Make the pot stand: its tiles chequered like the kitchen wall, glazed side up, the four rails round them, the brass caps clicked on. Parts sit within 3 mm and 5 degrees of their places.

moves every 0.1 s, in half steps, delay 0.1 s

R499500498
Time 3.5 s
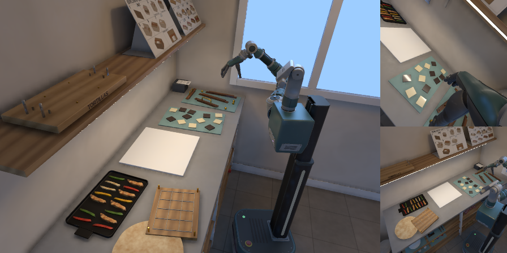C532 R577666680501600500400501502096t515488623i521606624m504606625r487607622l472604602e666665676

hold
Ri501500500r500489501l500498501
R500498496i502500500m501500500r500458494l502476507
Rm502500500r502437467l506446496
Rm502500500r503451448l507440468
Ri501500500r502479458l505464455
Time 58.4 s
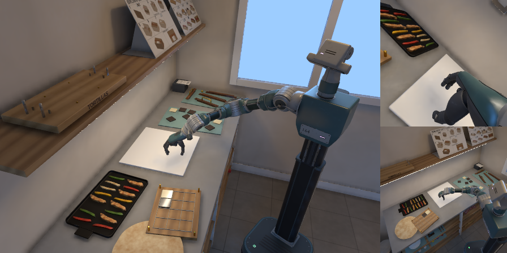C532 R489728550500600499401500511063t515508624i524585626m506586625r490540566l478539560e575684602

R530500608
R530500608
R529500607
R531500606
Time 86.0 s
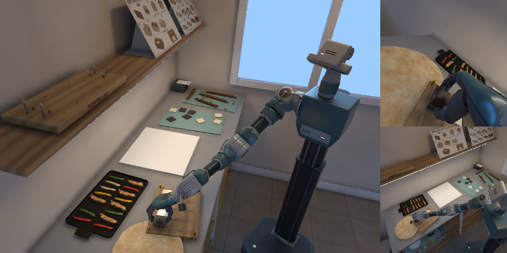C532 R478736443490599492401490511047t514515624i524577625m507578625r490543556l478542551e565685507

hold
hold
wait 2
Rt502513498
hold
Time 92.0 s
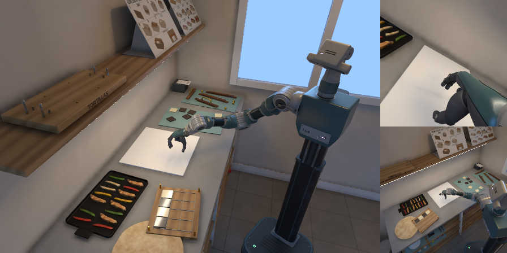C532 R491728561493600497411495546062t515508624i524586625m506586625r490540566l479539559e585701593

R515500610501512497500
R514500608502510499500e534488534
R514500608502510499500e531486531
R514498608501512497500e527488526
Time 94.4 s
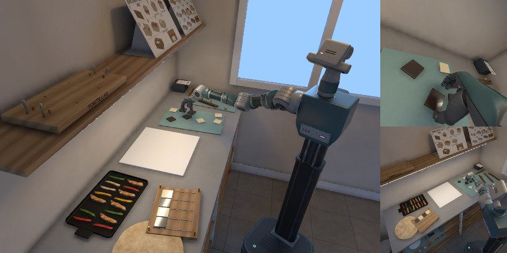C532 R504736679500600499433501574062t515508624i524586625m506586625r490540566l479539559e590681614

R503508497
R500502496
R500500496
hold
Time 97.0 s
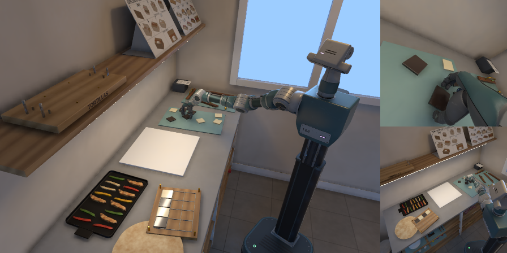C532 R504743679500600500433500574062t515508624i524586625m506585625r490540566l479539559e588682612

R502500495
Rt500504500i500497500m500497500
Rt500506500i500495500m500495500
R502498495i500495500
Rt500505500i500495500m500495500
Rt500504500i500495500m500495500
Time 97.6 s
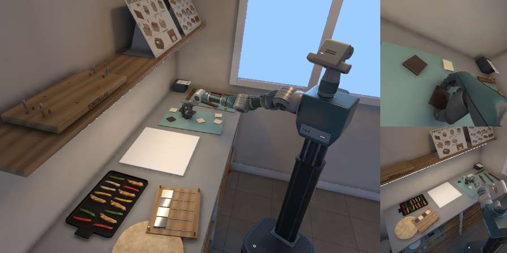C532 R504743679500600500433500574054t515513624i524582625m506582625r490540566l479539559e588682612

Rt500504500i500495500m500495500
Rt500501500i500499500m500500501
Rt501506500i500498500m500499500r500500499
R503498497t501511499i499496499m500497499r500500497l500500498
R503498497t501514498i499494499m500495498l501500497
R502494495t501512498m500495499r500500497
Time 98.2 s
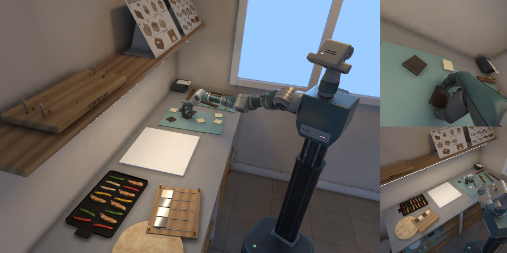C532 R504743679500600500433500574048t515516624i524579625m506579625r490540564l479539558e588682612

R503484490t501513498i500493499m500493499r500500497l501501497
R501470487
R502454478500498500500t500513498r500500497l500500498
R501444463500496500500r500501497l500500498e528500513
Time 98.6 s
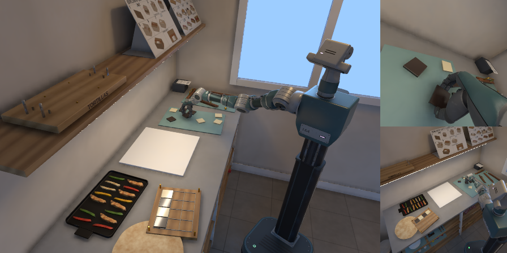C532 R504739677500600500433500574047t515516624i524578625m506579625r490540561l479540555e590683613

R498444437501492502500
R497454412501490502500
R496470397501490502500r500501498l500501498
R496484391501490502500
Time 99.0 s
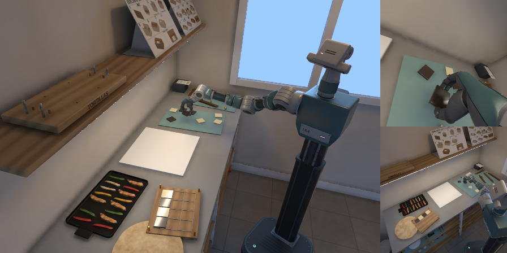C532 R503729666499600501430499571047t515516624i524578625m506579625r490541558l479540553e599686615

R495494389499490503500
R495498389499488503500r500501499l500501499
R495500389499488503500
R495500389500488504500e508518486
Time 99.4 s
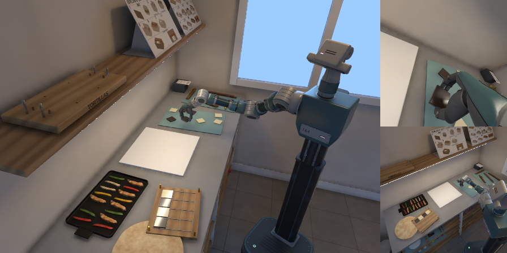C532 R503728640496600501424497565047t515516624i524578625m506579625r490542556l478541551e605693612

R495498389500488504500
R496498391499486503500
R496498391499486503500
R496498391499488503500
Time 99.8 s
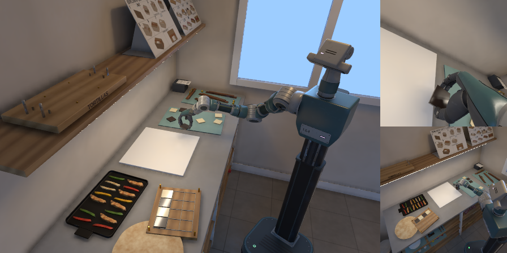C532 R501727616494600501418494557047t515516624i524578625m506579625r490542556l478541551e607697609

R496500391499488503500
R496498391500486504500e484512485
R496498391500486504500e481510484
R498498390499486503500e475510479
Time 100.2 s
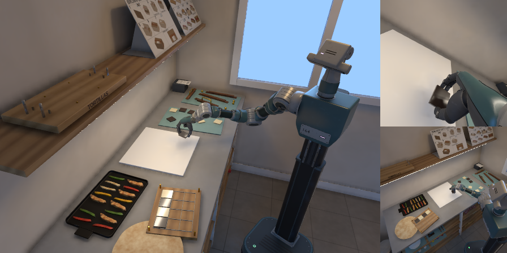C532 R501728593491600500413492549047t515516624i524578625m506579625r490542556l478541551e605701605

R496498391499486503500e472512476
R496498391500486504500e471512474
R498498392500488504500e468512471
R498498392499488503500t502513499r499501500e465510468
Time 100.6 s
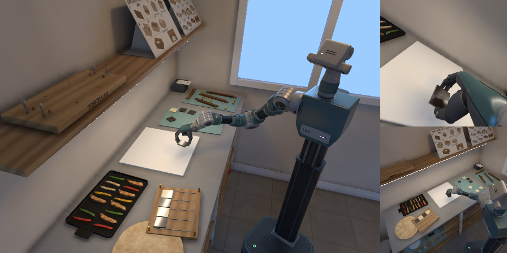C532 R500728570488599499409490541047t515516624i524578625m506579625r490542556l478541551e600704600

R496498393499486503500e463510465
R496498393500486504500e462510461
R498498392500488504500e462510456
R498498392497488503500e461510453
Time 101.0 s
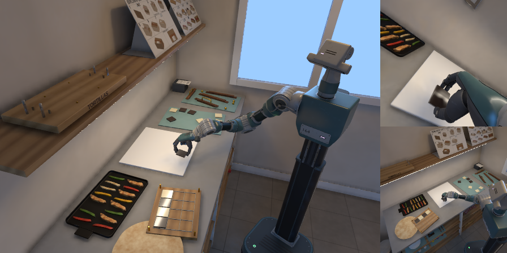C532 R499728550486599498406488533048t516516625i524578625m506578625r490543556l478541551e593706592

R498498392497488503500
R498498392499488503500
R498498392499488503500
R498498392499488503500
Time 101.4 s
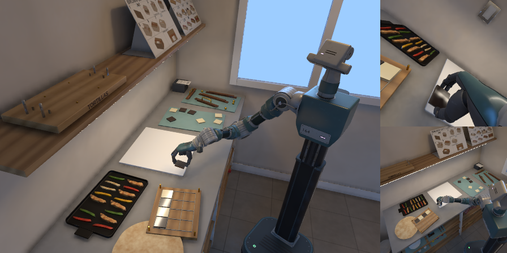C532 R498728524484599496404486524048t516516625i524578625m506578625r490543556l478541551e585708580

R498498392497488503500
R500498396498488505500
R501500404499490503500
R500504415499492503500t500514498
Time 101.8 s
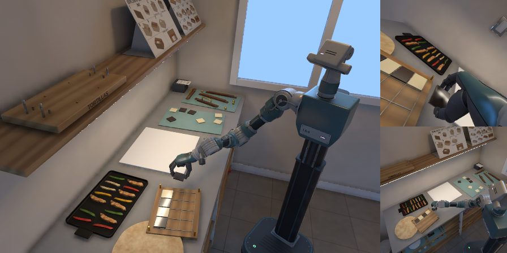C532 R497728501483598494403484516048t516516625i524578625m506578625r490543556l478541551e579710565

R499510428499494503500
R502516442499494503500e491498465
R502518459
R500518472498496501500
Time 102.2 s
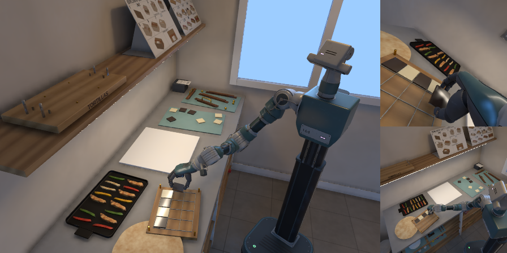C532 R496731486482598493402483512047t515516625i524578625m506578625r490543556l478541551e576711553

R502516482
R505514490
R502510495
R502506499
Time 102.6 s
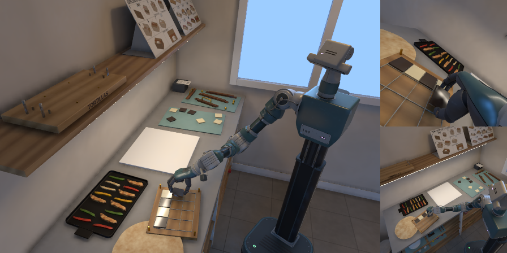C532 R496735483482598492402483511047t515516625i524578625m506578625r490543556l478541551e577711551

R503502501
hold
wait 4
R503498503
R501498504
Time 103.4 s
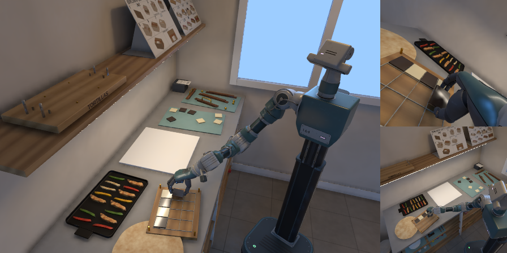C532 R496736483482598492402483511047t515516625i524578625m506578625r490543556l478541551e577711551

hold
R503498501
hold
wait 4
R504508499501498502500
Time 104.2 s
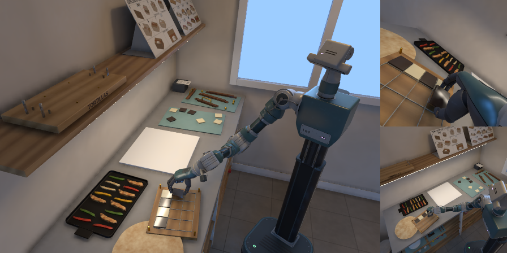C532 R496736483482598492402483511047t515516625i524578625m506578625r490543556l478541551e577711551

R506516500
R506516500501498502500
R504508500
R505504502
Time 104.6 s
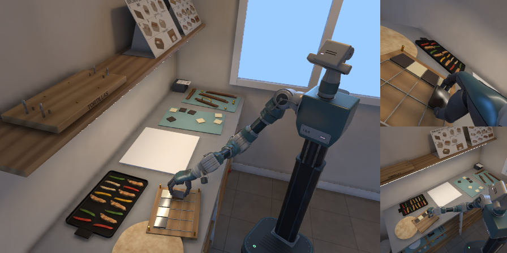C532 R496738483481598492402482509047t515516625i524578625m506578625r490543556l478541551e578712552

R507500506
R509498507
R509498507
hold
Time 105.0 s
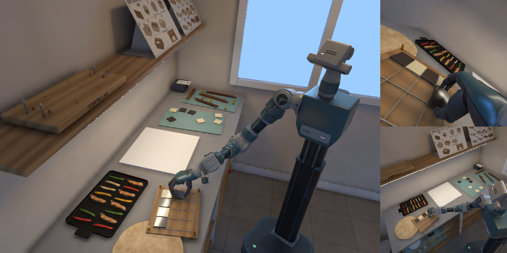C532 R497739484481598492402482509047t515516625i524579625m507579625r490543556l478541551e579712553

R507500502
hold
hold
Rt500509499i499494500m500494499
Rt500503500i500498500m500498500
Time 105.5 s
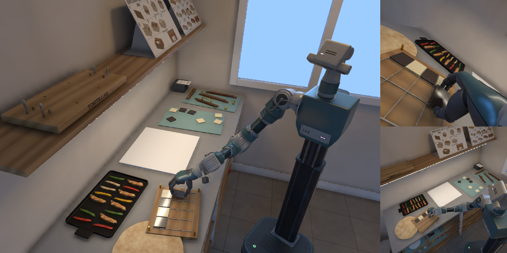C532 R497739484481598492402481509047t516517625i524579625m507579625r490543556l478541551e579713553

Rt500499500i500501500m500501500
R504500500t500499500
Rt500498500i500501500m500501500
R503500501t500497500i500502500m500502500
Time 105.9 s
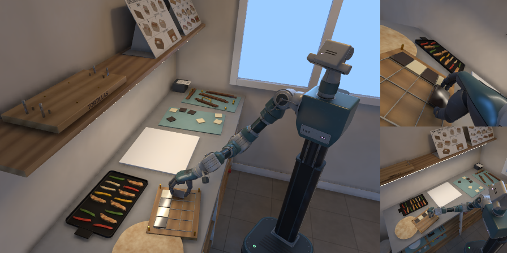C532 R498739484481598492402481509051t516516625i524581625m507581626r490543556l478541551e579713553

Rt500493500i500505500m500505500r500499501l500499501
Rt500493500m499505500r500500503l501498503
Rt499495500i499502500m499502500r500499504l500499504
Rr500498507l501499503
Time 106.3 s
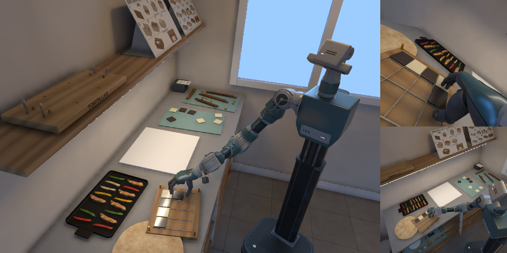C532 R498739485481598492402482509061t516510625i525586625m507586626r490542557l478540552e579713553

Rl501499505
Rt500499499r500499505
Rr500500502l500501503
Rr500500501l500500501
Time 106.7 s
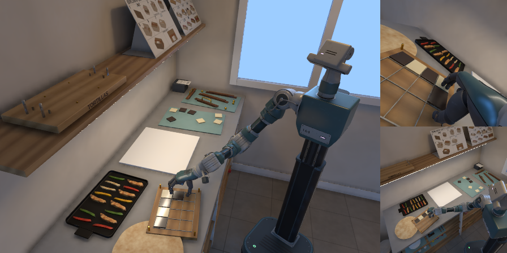C532 R498739485481598492402482509063t515508624i524586625m506586626r490540565l479539558e579713553

Rr500500501l500500501
R504496500t500501500
R503486503
R503474509
R507460525502504499500
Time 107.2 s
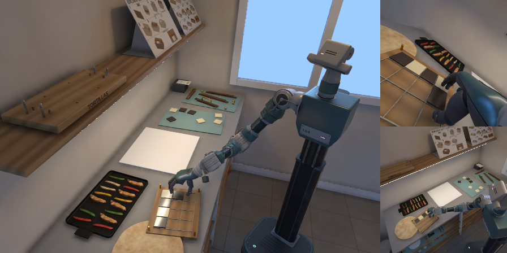C532 R498737485481598492402482509063t515508624i524586625m506586626r490540566l478539559e579712553

R510454545501508497500
R514460572501510497500
R518472594501514497500e510494567
R521484608501516497500
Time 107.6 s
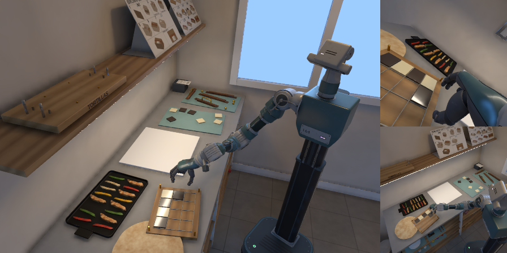C532 R500729497482598494403483515063t515508624i524586625m506586626r490540566l478539559e579712559

R522492611501518497500
R522498611500518496500
R522500611500518496500
R522500611502518495500
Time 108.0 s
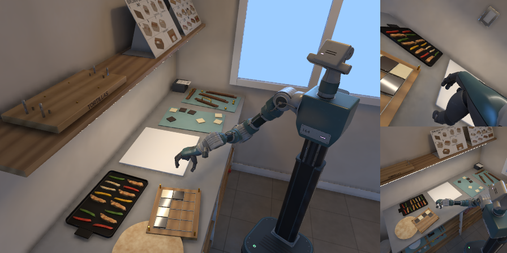C532 R503728518483598496405485526063t515508624i524586625m506586626r490540566l478539559e585711575

R522500611503520497500e540488562
R521498609501520497500
R520498612500520496500
R522500611500522496500
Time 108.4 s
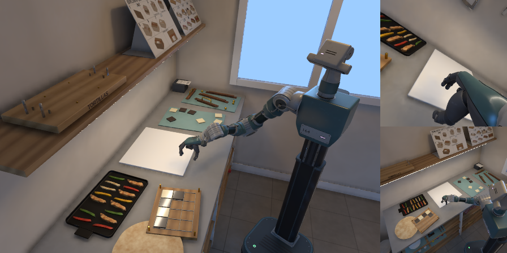C532 R508728545486599498409488540063t515508624i524586625m506586626r490540566l478539559e594709589

R522500611502522495500
R522500611502520495500e544486539
R520500610500520496500e543484535
R521500609500522496500e543488529
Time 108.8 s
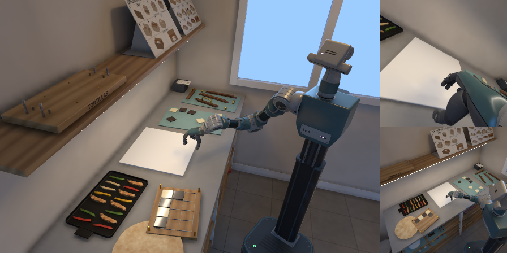C532 R511728566489599501415490552063t515508624i524586625m506586626r490540566l478539559e605707597

R521500609500522496500e539490524
R520500612501522497500e536490521
R520500612501520497500e533490520
R521500609500520496500e526488518
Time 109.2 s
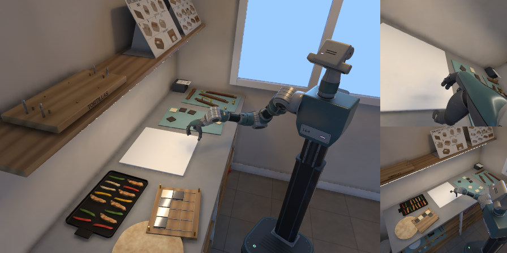C532 R516728593492600502426493566063t515508624i524586625m506586626r490540566l478539559e614705603

R521498609499520496500e521486518
R521500609499520496500e517486517
R521500609500520496500e512486515
R520500610501520497500e506484515
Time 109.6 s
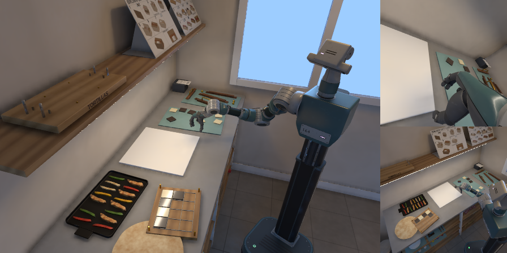C532 R520728617496600501436496577063t515508624i524586625m506586626r490540566l478539559e619702607

R520498610499520498500e502482516
R521500609499518498500e498482518
R520502606499516498500
R519508597501516497500
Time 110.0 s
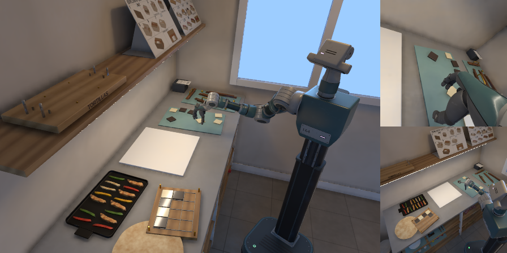C532 R524728641498600501447498585063t515508624i524586625m506586626r490540566l478539559e621698610

R516512588501514497500
R514518572501512497500
R513522557499510498500
R508524540500506500500
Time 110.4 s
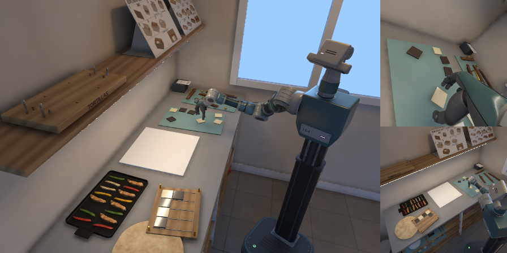C532 R527731659500600500455500590063t515508624i524586625m506586626r490540566l478539559e619696612

R506522528502504499500
R504520516502504499500
R500516506
R500512500
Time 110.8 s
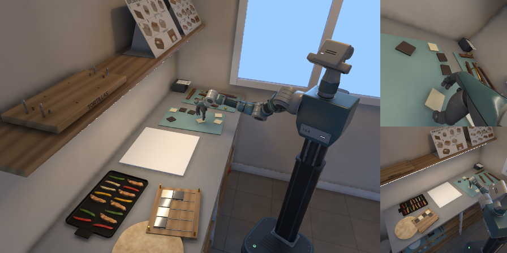C532 R528736665500600500458500591063t515508624i524586625m506586626r490540566l478539559e617695612

R501506497
R501504497
hold
hold
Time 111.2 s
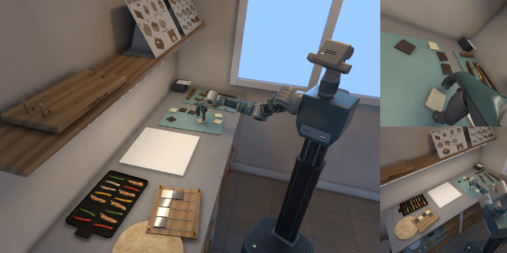C532 R528738666500600500458500591063t515508624i524586625m506586626r490540566l478539559e617696612

R500500496
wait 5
R500498494
hold
hold
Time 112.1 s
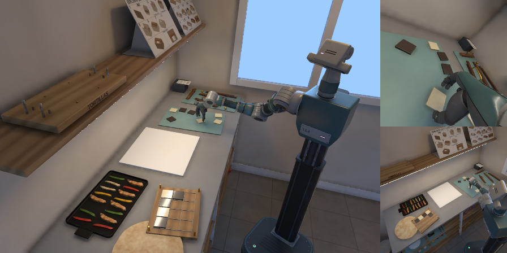C532 R528738665500600500458500591063t515508624i524586625m506586626r490540566l478539559e617696612

hold
R501508497
R500516496500498500500
R500520496
R499520496
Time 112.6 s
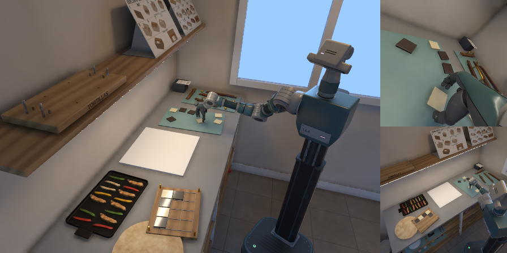C532 R528739665500600500458500591063t515508624i524586625m506586626r490540566l478539559e617697611

R501516497
R501508497
hold
hold
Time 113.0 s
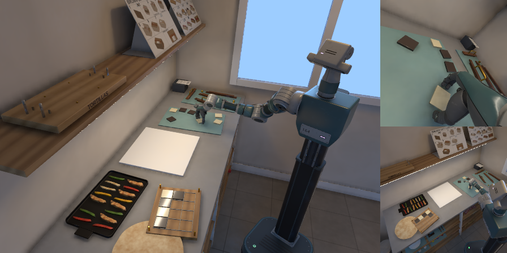C532 R528743665500600500458500591063t515508624i524586625m506586625r490540566l478539559e617697610

Rt500502500i500499500m500499500
R501500497t500506500i500495500m500495500
R501498497i500495500
Rt500505500i500495500m500495500
Rt500504500i500495500m500495500
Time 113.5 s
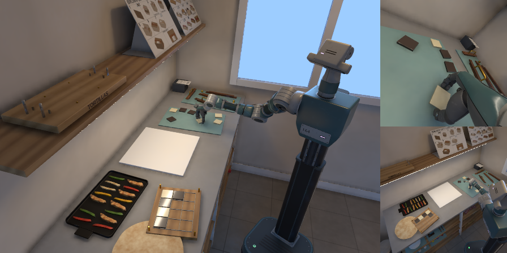C532 R528743665500600500458500591053t515513624i524581625m506582625r490540566l478539559e617698610

Rt500504500i500495500m500495500
Rt500499500i501500500m500495500
Rt500504500i500499500m500499500r500500499
Rt500510499i499497499m500498499r500500497l501501498
R501498497t501515498i499494499m500496498
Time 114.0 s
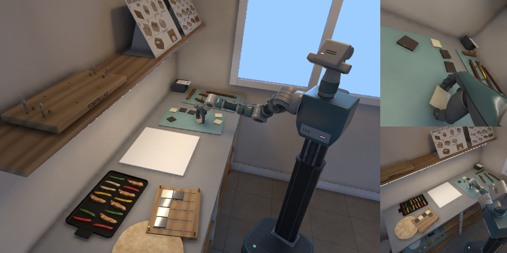C532 R528743665500600500458500591050t515514624i524579625m506578626r490540566l478539559e617697611

R500488494t501513499r500500497l501501497e498492507
R500472489t501513499i500493500m500493499r500500497
R497456480500496500500r500500497l500500498
R493446464501494502500r500500497l500500498
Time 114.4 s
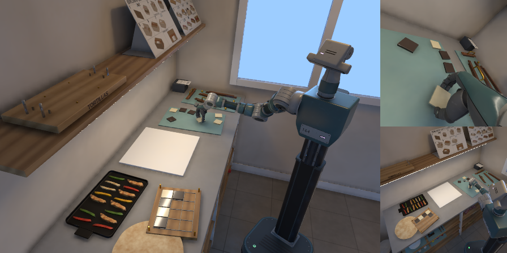C532 R528739664500600500457500591047t515516624i524578625m506578625r490540562l479540556e618696612

R490444440503490501500l500500498
R486452416503488501500r500501497l500501498
R482468400501486502500
R481484392501486502500t501513498r500501498l500501498e500512487
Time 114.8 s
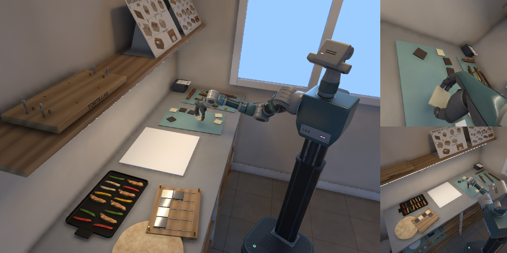C532 R526729650499600501451498587047t515516625i524578626m506578625r490541559l478541553e620697612

R480494388501486502500e497514486
R480498388501484502500r500501498l500501498e493516486
R480498390499484503500e488516485
R483498391499484503500e486514484
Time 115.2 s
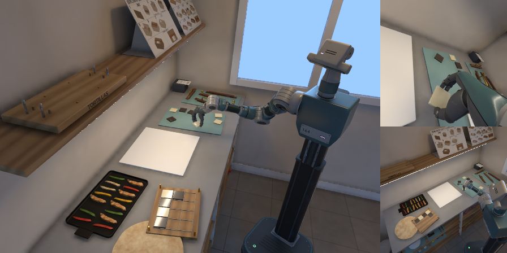C532 R522728627497600502441496581047t515516625i524578626m506578625r490542556l478542551e620700608

R482498389501482504500e481514484
R480498390501482504500e477512483
R480498390499482503500e470512483
R481498392499482503500e468512482
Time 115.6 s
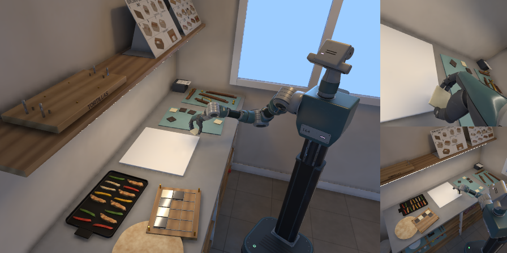C532 R518728606494600503433494574047t515516625i524578626m506578625r490542556l478542551e617703605

R483500391501482504500e465512481
R483498391501482504500e463510480
R483498391499482503500e457508477
R480498390499482503500e456508474
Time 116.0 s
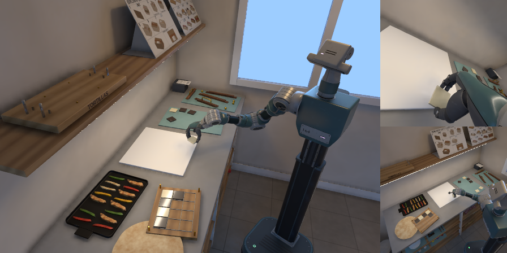C532 R514728580492600502423492563047t515516625i524578626m506578625r490542556l478542551e610706601

R481498392500482504500e453508471
R483498391500482504500e454508468
R485498390500482504500e452508462
R483498391499482503500e451508459
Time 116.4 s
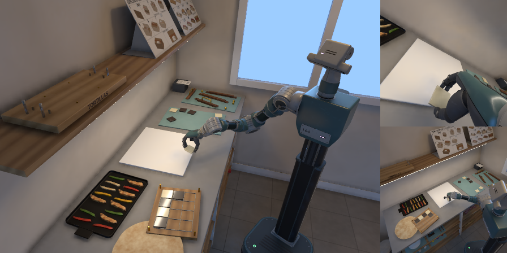C532 R509728557489599501416490553047t515516625i524578626m506578625r490542556l478542551e600707594

R483498391499482503500
R484498393500482504500
R484498393500482504500
R486498392499482503500
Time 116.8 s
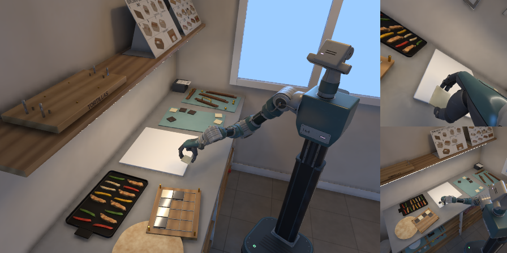C532 R505728534486599500410488541047t515516625i524578626m506578625r490542556l478542551e590709584

R486498392497482503500
R484498393497482503500e462500439
R484498393500482504500e464498437
R484496393500484504500e468498431
